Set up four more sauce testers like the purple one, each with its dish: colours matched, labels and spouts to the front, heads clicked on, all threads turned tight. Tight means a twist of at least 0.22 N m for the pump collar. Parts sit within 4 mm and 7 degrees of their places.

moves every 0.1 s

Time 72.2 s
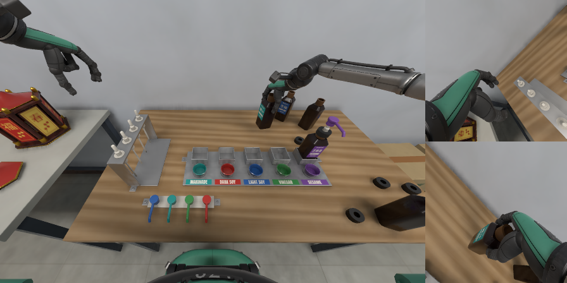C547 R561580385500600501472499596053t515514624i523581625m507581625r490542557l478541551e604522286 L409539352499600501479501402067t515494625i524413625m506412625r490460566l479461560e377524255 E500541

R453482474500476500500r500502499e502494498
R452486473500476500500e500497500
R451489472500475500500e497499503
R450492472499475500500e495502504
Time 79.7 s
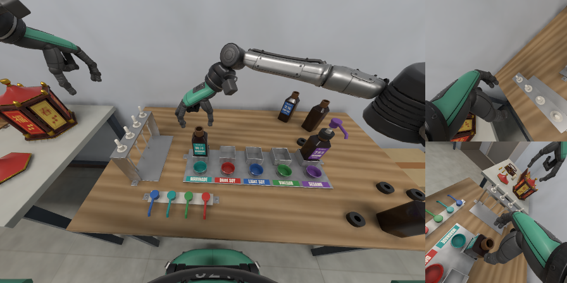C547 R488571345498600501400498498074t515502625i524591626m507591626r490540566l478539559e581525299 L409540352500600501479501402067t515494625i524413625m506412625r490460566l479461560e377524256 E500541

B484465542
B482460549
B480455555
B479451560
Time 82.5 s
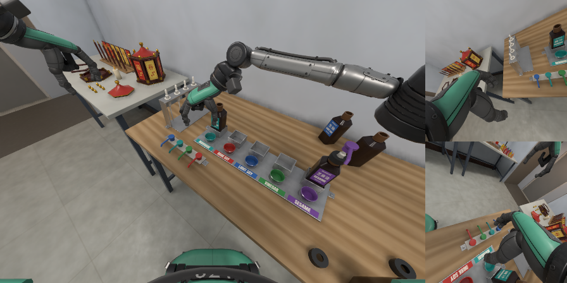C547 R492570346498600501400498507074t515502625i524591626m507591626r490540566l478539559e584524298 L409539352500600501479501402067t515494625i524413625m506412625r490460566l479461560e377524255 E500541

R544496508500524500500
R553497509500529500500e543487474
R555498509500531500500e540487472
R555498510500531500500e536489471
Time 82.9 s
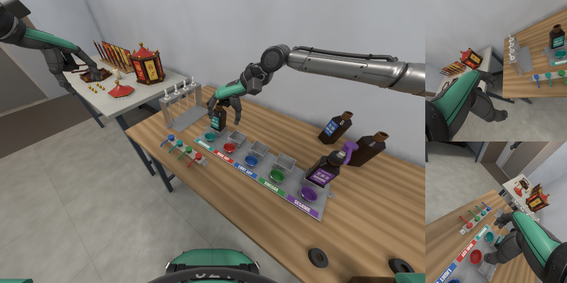C547 R514569350498600502412497547074t515502625i524591626m507591626r490540566l478539559e600519288 L409539352499600501479501402067t515494625i524413625m506412625r490460566l479461560e377524255 E500541

R555500510500531500500e532494471
R555500510500531500500e527494472
R556500510499532500500
R556499510499532499500
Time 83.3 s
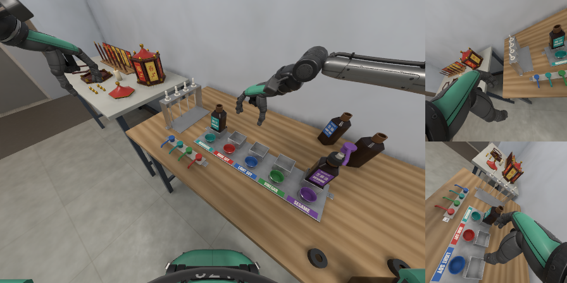C546 R537570355498600502441497580074t515502625i524591626m507591626r490540566l478539559e612518277 L409540352499600501479501402067t515494625i524413625m506412625r490460566l479461560e377524255 E500541

R555502510499531499500
R555501511500531499500
R555501511500531500500
R555501510500532500500e510501486
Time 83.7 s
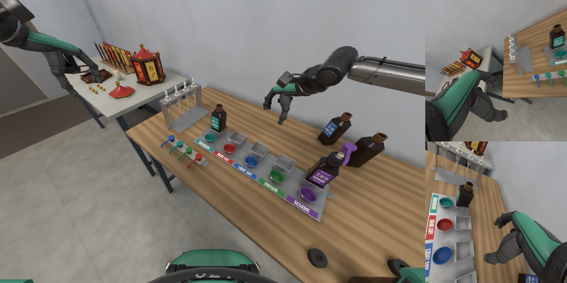C546 R559570359499600502481497598074t515502625i524591626m507591626r490540566l478539559e619520269 L409540352499600501479501402067t515494625i524413625m506412625r490460566l479461560e377524255 E500541

R555501509500532499500e506499489
R556501510500531499500e505500493
R556500511500531500500e503500495
R556502510499532500500
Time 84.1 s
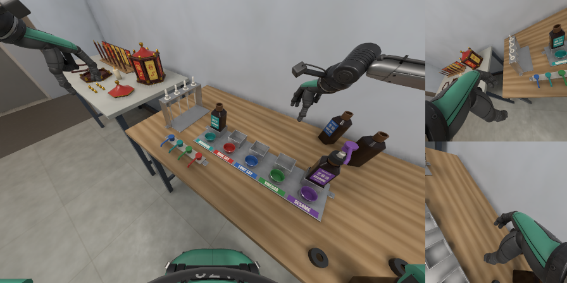C547 R582570363499600502525498597074t515502625i524591626m507591626r490540566l478539559e621519264 L409539352499600501479501402067t515494625i524413625m506412625r490460566l479461560e377524255 E500541

R555502510499532499500
R555503510499531499500
R555502511500531500500
R555502511500531500500e493497512
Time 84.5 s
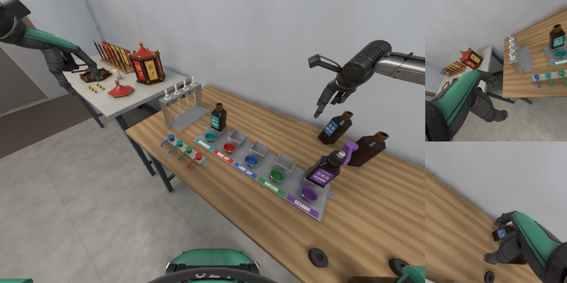C547 R605571367499600502565499576074t515502625i524591626m507591626r490540566l478539559e620520266 L409539352499600501479501402067t515494625i524413625m506412625r490460566l479461560e377524255 E500541

R555503510500531499500e490495516
R555503510500531499500
R554504510500531500500
R552505510500530500500
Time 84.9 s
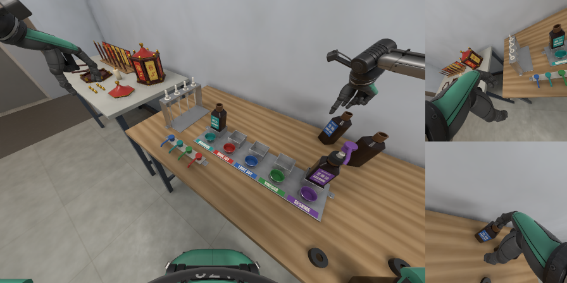C547 R628573371499600502591500542074t515502625i524591626m507591626r490540566l478539559e616519273 L409540352499600501479501402067t515494625i524413625m506412625r490460566l479461560e377524255 E500541

R548506510500528500500
R537507507500521499500
R523506505500514499500
R511504503500507500500
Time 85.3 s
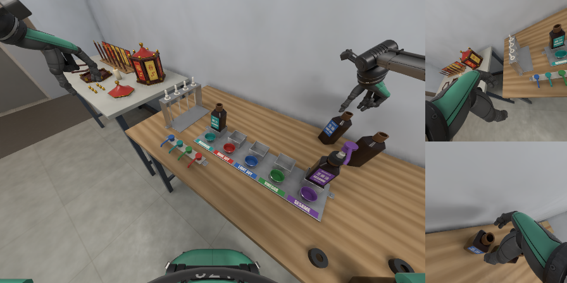C547 R641575373500600501599500515074t515502625i524591626m507591626r490540566l478539559e608522283 L409540352499600501479501402067t515494625i524413625m506412625r490460566l479461560e377524255 E500541

R504502502500503500500
hold
R500500500
hold
hold
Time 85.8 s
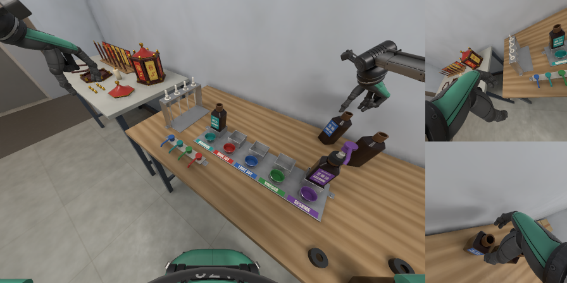C547 R642576374500600501599500514074t515502625i524591626m507591626r490540566l478539559e606522284 L409540352499600501479501402067t515494625i524413625m506412625r490460566l479461560e377524255 E500541

R499506499
R499514498
R500523498
R500527498499501500500
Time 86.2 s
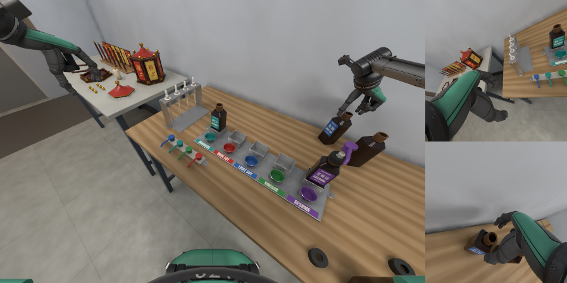C547 R642581373500600501599500514074t515502625i524591626m507591626r490540566l478539559e607524284 L409540352499600501479501402067t515494625i524413625m506412625r490460566l479461560e377524255 E500541

R500530499e495508504
R499530500500500500500
R500524500
R500517500
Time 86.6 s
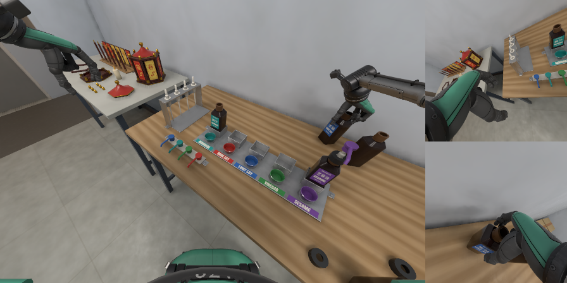C547 R642592373500600500599500514074t515502625i524591626m507591626r490540566l478539559e605528285 L409539352499600501479501402067t515494625i524413625m506412625r490460566l479461560e377524255 E500541

R500509500
R500504500
hold
hold
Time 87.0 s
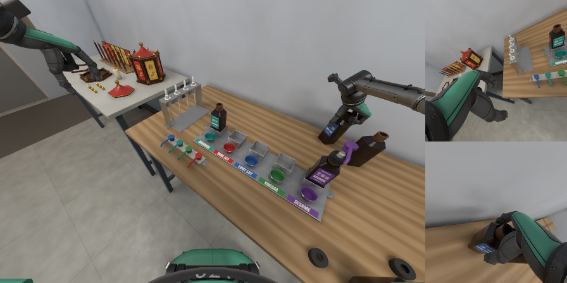C547 R642595373500600501599500514074t515502625i524591626m507591626r490540566l478539559e604529286 L409539352499600501479501402067t515494625i524413625m506412625r490460566l479461560e377524255 E500541

hold
Rt500505500i500496500m500495500
Rt500511500i500490500m500489500
Rt500511500i500489500m500488500
Rt500511500i500489500m500489500
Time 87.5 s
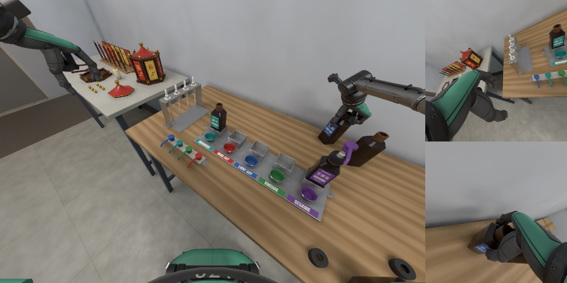C547 R642595373500600501599500514056t515511625i524582626m507581626r490540566l478539559e604529286 L409539352499600501479501402067t515494625i524413625m506412625r490460566l479461560e377524255 E500541

Rt500499500i500501500m500499500
Rt500508499i500499499m500497498r500500498l501500499
Rt501518497i499494499m499493497r500500497l501500497
Rt501523497i499490499m499490497r500500497
Rt501521497r500500497l501500497
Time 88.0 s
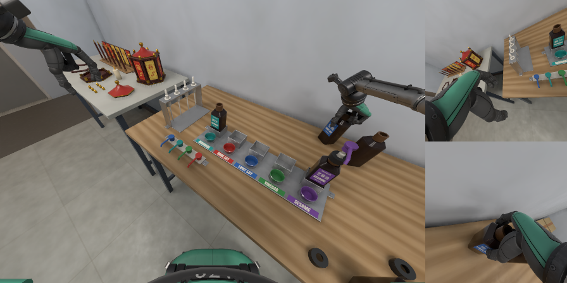C547 R642595373500600501599500514053t515513624i523582625m506581625r490540563l479539557e604529286 L409539352499600501479501402067t515494625i524413625m506412625r490460566l479461560e377524255 E500541

Rt501523496i499487498m500486497r500500497
Rr500500497l500500498
Ri499487499r500500497l500500498
R499495499l500500498
